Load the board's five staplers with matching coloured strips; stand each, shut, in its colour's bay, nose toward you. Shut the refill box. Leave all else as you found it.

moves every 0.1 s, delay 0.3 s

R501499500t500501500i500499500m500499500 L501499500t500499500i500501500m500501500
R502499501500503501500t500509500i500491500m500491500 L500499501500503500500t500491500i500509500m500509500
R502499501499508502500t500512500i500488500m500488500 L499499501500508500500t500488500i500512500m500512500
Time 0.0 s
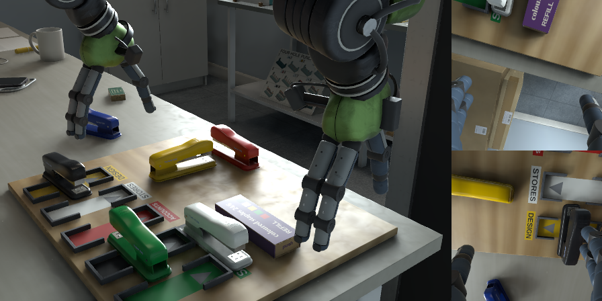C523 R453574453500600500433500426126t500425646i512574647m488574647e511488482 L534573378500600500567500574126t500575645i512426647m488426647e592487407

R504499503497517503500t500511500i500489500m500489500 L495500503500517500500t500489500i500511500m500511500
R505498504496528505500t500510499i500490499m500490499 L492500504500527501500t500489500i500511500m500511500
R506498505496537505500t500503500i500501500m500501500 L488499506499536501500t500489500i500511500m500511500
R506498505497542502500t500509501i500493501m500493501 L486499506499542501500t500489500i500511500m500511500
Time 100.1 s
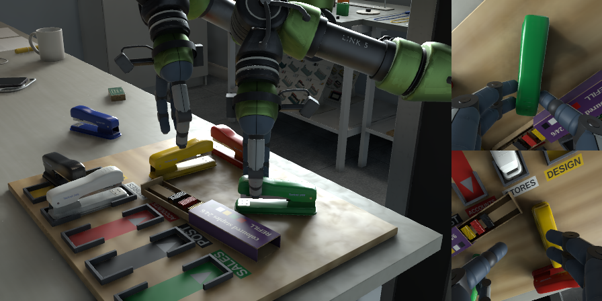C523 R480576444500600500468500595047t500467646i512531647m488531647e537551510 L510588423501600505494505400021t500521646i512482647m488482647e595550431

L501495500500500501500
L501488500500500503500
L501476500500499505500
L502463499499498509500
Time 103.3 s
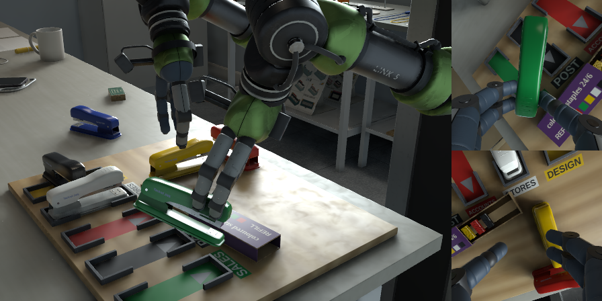C523 R480576444500600500468500595047t500467646i512531647m488531647e537551510 L495579390461589478517531594019t500519645i512482647m488483646e591549420

L492502484516461481500
L492502485513461483500
L494502487509465487500
L495501490506473491500
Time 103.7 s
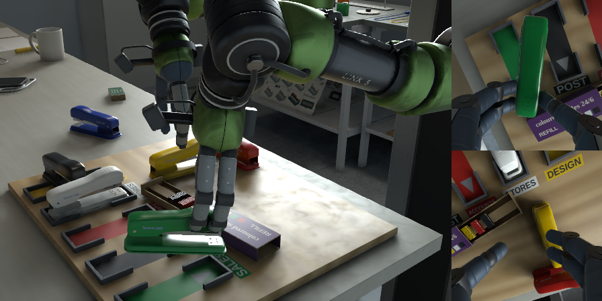C523 R480576444500600500468500595047t500467646i512531647m488531647e538551510 L493580385488599489478508597019t500519645i512482647m488483646e580544413

L497500494503482494500
L499499497
hold
Lt500480492i500518492m500518493
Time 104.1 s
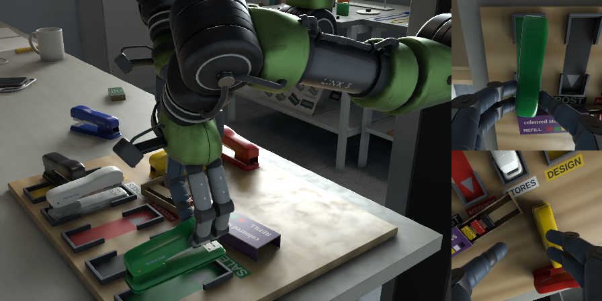C523 R480576444500600500468500595047t500467646i512531647m488531647e538551510 L491581381506600499444504583019t500519645i512482647m488483646e573539407

hold
hold
L502500500501499503500
L503502499502499506500
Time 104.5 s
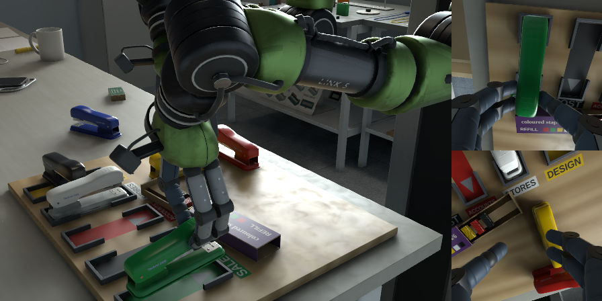C523 R480576444500600500468500595047t500467646i512531647m488531647e538551510 L490581380508600500440505580020t500519645i512482646m488483646e572539407

L504505499504498509500
L504506498504498509500
L504508499
L502507500501499504500
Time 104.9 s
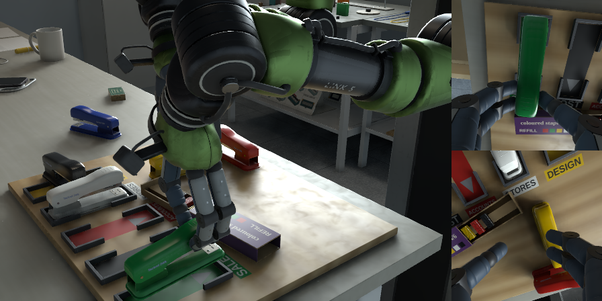C523 R480576444500600500468500595047t500467646i512531647m488531647e538551510 L491582380505600502439501579020t500519645i512483646m488483646e573539407

L500506499
L498503499
L497501498499500501500
L497500498498500502500
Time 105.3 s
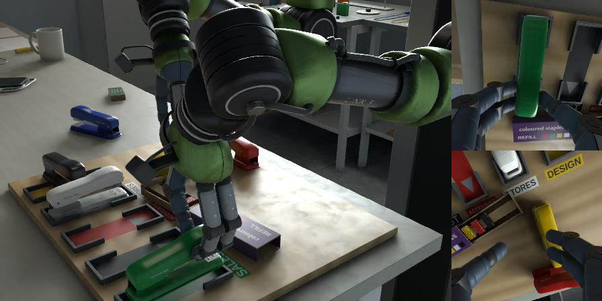C523 R480576444500600500468500595047t500467646i512531647m488531647e538551510 L491585380498600505438495578020t500519645i512483646m488483646e577541407

L501502500496500505500
L504503502495500507500
L506503502495500507500
L504502500497500504500
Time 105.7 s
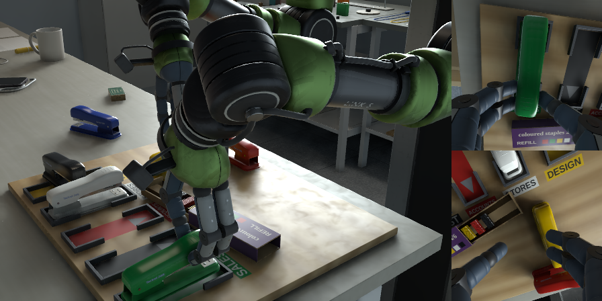C523 R480576444500600500468500595047t500467646i512531647m488531647e538551510 L490585379497600504438495578020t500519645i512483646m488483646e577541407

L502502501496500499500
L499503503494500496500
L498503505493500495500
L498503505494500496500
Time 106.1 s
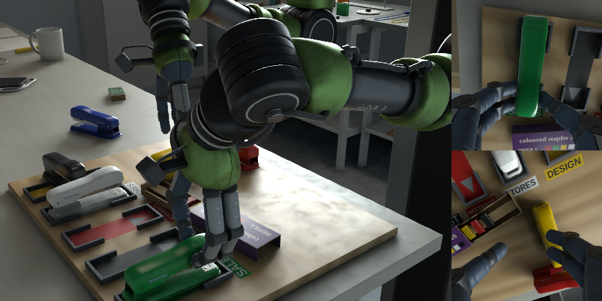C523 R480576444500600500468500595047t500467646i512531647m488531647e538551510 L491587379490599499438494579020t500519645i512483646m488483646e581544410

L499502503496500497500
L500500502
hold
hold
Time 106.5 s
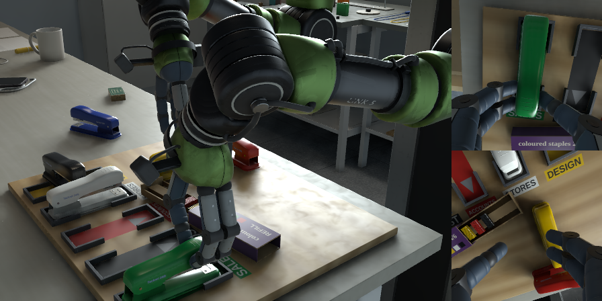C523 R480576444500600500468500595047t500467646i512531647m488531647e538551510 L491588380495600492438503579019t500519645i512483646m488483646e580544411

R498499506500501500500 L501500501t500485494i500514494m500514495
R495499514500503500500 Lt500495499i500505499m500505499
R489499526500505500500 Lt500501500i500499500m500499500
R484499537500508500500 L500499501t500502500i500498500m500498500
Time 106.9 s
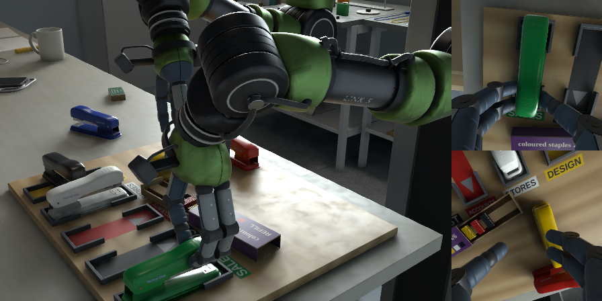C523 R480576444500600500468500595047t500467646i512531647m488531647e538551510 L491588380496599491438505579019t500519645i512483646m488483646e579543411

R479500548500510500500 L500493501500501500500t500503500i500497500m500497500
R476500556500512500500 L501487503500503501500t500504500i500496500m500496500
R474499561500513501500 L502482509499513502500t500508500i500491500m500491500
R473499563500513501500 L503481517498524504500t500506500
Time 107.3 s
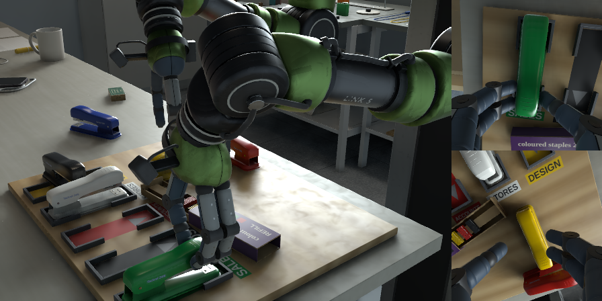C523 R476576452501600500475500597047t500467646i512531647m488531647e539551512 L490588380496600491438505579024t500522645i512480646m488480647e579543411

R473499563501513501500 L504485524495535507500i500495500m500495500
R473499562501513500500 L505491528493540510500
R475499558501512500500 L506496530490542514500
R478499551501510500500 L506498530488542517500
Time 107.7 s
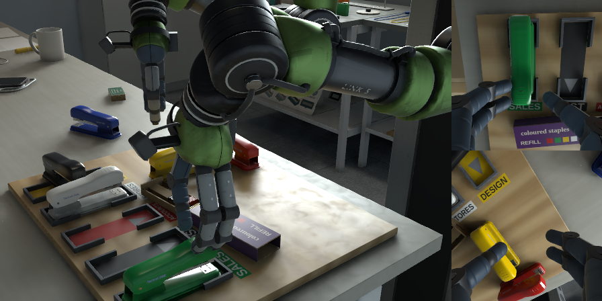C523 R466576472500600499489501599047t500467646i512531647m488531647e541552515 L491583384492599490452505588039t500529645i512473646m488472647e579543412

R483499540501508500500 L506499530486541519500
R489500528501506500500 L506499529484540519500
R494499516 L506499529482540518500
L506499529480539517500
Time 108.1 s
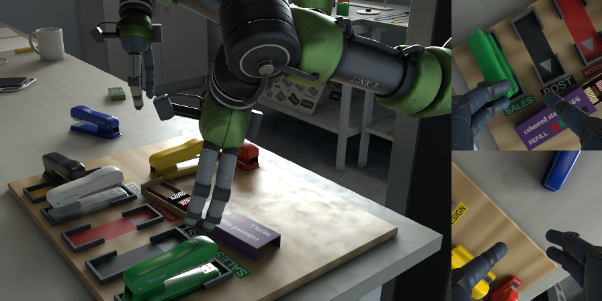C523 R458576491501600499502500600047t500467646i512531647m488531647e539551517 L492581393470595487497512599040t500529645i512472646m488472647e584546416

L506499530479539515500
L505499531477539513500
L505499532476539511500
L505499532475539509500
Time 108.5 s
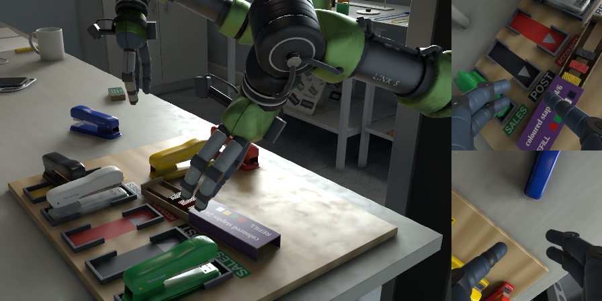C523 R456576496501600500506500600047t500467646i512531647m488531647e537551518 L493581403446583488535536587040t500529645i512472646m488472647e594549422

L505499532474539506500
L504498532473539504500
L504497533472539502500
L504498534472538500500
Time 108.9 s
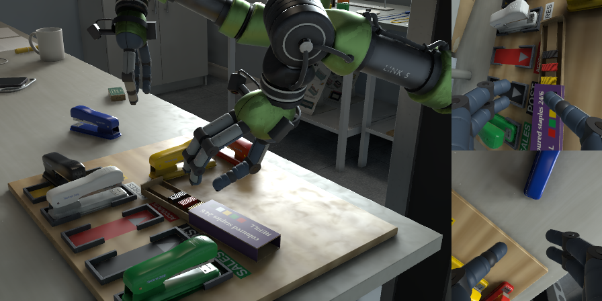C523 R456576496501600500506500600047t500467646i512531647m488531647e537551517 L494580413432573493561561551040t500529645i512472646m488472647e602551426

L504498534472538499500
L504498533472538499500
L504497533473538497500
L504497533473538495500
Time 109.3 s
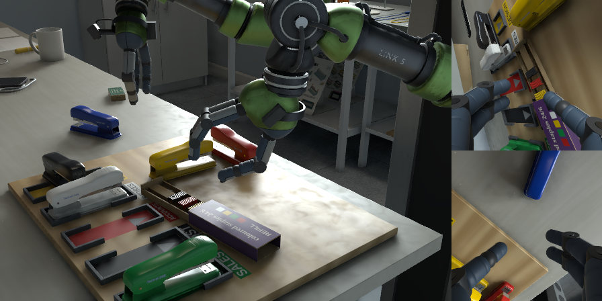C523 R456576496501600500506500600047t500467646i512531647m488531647e537551517 L494580424429571502571571499040t500529645i512472646m488472647e604551429

L503497533474539493500
L503497533474539493500
L503497532476540492500
L503497531477540490500
